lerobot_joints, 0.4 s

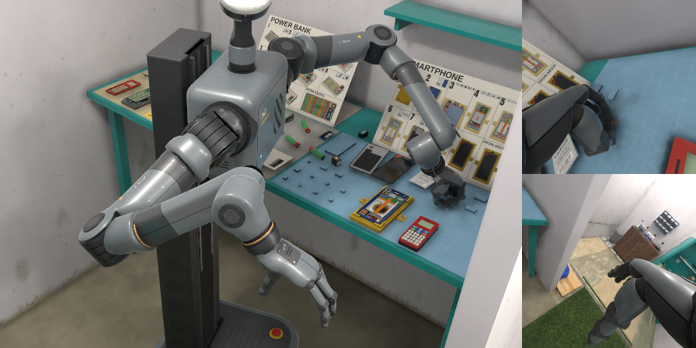R joints -36 55 63 136 82 -88 8, 353 -493 255, 0 0 -100, 100 0 0, 96, tips 17 -13 122, 29 106 123, 6 107 125, -18 107 121. L joints 78 62 -93 96 -128 68 -79, 598 228 11, -1 1 -100, -80 -60 1, 0, tips 17 -37 107, 25 -54 109, 6 -44 68, -13 -41 61. Torso joints 669. Base. Camera 520 -1208 1026, -26 78 -57, 94 33 2
{"right_j1.pos": -35.8, "right_j2.pos": 55.3, "right_j3.pos": 62.7, "right_j4.pos": 136.1, "right_j5.pos": 82.3, "right_j6.pos": -87.5, "right_j7.pos": 7.7, "right_grip.pos": 100, "right_thumb_x.pos": 16.8, "right_thumb_y.pos": -12.7, "right_thumb_z.pos": 121.9, "right_index_x.pos": 29.1, "right_index_y.pos": 106.0, "right_index_z.pos": 123.5, "right_middle_x.pos": 5.6, "right_middle_y.pos": 107.0, "right_middle_z.pos": 124.6, "right_ring_x.pos": -18.0, "right_ring_y.pos": 106.8, "right_ring_z.pos": 121.1, "left_j1.pos": 78.2, "left_j2.pos": 62.4, "left_j3.pos": -93.5, "left_j4.pos": 95.5, "left_j5.pos": -128.3, "left_j6.pos": 68.1, "left_j7.pos": -79.2, "left_grip.pos": 0, "left_thumb_x.pos": 17.1, "left_thumb_y.pos": -37.0, "left_thumb_z.pos": 107.3, "left_index_x.pos": 24.6, "left_index_y.pos": -54.0, "left_index_z.pos": 108.5, "left_middle_x.pos": 5.6, "left_middle_y.pos": -44.1, "left_middle_z.pos": 68.1, "left_ring_x.pos": -13.3, "left_ring_y.pos": -41.4, "left_ring_z.pos": 61.1, "t1.pos": 669.2, "forward.pos": 0.0, "left.pos": 0.0, "turn_left.pos": 0.0}

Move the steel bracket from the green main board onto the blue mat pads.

{"right_j1.pos": -35.8, "right_j2.pos": 55.4, "right_j3.pos": 62.6, "right_j4.pos": 136.0, "right_j5.pos": 82.3, "right_j6.pos": -87.5, "right_j7.pos": 7.7, "right_grip.pos": 100, "right_thumb_x.pos": 16.8, "right_thumb_y.pos": -12.7, "right_thumb_z.pos": 121.9, "right_index_x.pos": 29.1, "right_index_y.pos": 105.9, "right_index_z.pos": 123.5, "right_middle_x.pos": 5.6, "right_middle_y.pos": 107.0, "right_middle_z.pos": 124.6, "right_ring_x.pos": -18.0, "right_ring_y.pos": 106.8, "right_ring_z.pos": 121.1, "left_j1.pos": 77.1, "left_j2.pos": 61.4, "left_j3.pos": -93.8, "left_j4.pos": 94.6, "left_j5.pos": -129.6, "left_j6.pos": 67.1, "left_j7.pos": -78.1, "left_grip.pos": 0, "left_thumb_x.pos": 18.0, "left_thumb_y.pos": -39.9, "left_thumb_z.pos": 105.9, "left_index_x.pos": 24.6, "left_index_y.pos": -51.9, "left_index_z.pos": 107.2, "left_middle_x.pos": 5.6, "left_middle_y.pos": -44.1, "left_middle_z.pos": 68.2, "left_ring_x.pos": -13.4, "left_ring_y.pos": -41.4, "left_ring_z.pos": 61.1, "t1.pos": 669.2, "forward.pos": 0.0, "left.pos": -0.2, "turn_left.pos": 0.0}
